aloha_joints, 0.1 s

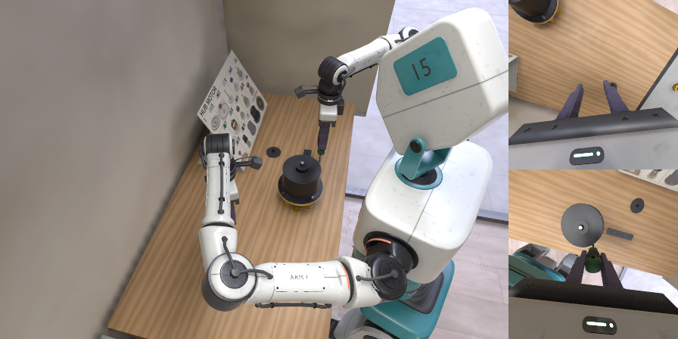R joints 121 42 -95 114 -63 95 45, 367 -153 247, 0 0 -100, 46 -89 0, 32. L joints 115 44 -99 97 109 -97 103, 460 220 226, 0 0 -100, -77 64 0, 50. Torso joints 373. Base. Camera 54 625 1052, 40 -52 -75, -82 -57 -4
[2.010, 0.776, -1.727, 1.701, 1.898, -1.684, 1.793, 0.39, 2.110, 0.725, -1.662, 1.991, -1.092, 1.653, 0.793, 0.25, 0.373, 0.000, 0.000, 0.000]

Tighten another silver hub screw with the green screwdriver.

[2.011, 0.776, -1.726, 1.701, 1.899, -1.686, 1.793, 0.39, 2.073, 0.724, -1.617, 1.985, -1.109, 1.681, 0.368, 0.00, 0.372, 0.000, 0.000, 0.000]
